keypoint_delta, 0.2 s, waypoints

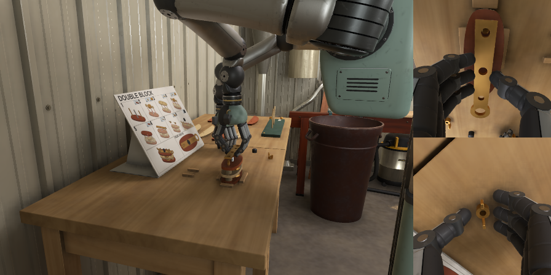R 70 342 1214, 2 100 -4, 67 -4 -74, 28, tips 0 -23 145, 23 22 147, 0 22 146, -23 22 146. L 84 269 910, 3 100 0, -94 3 34, 18, tips 0 19 144, 23 -17 146, 0 -17 146, -23 -16 146. Base. Camera 361, 0 24 97, 100 0 0

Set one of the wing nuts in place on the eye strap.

R500501500503499496497499503t500500500i500500500m500500500r500500500 L500510499514500496486501506t500490497i500505498m500505498r500505498 B500500500
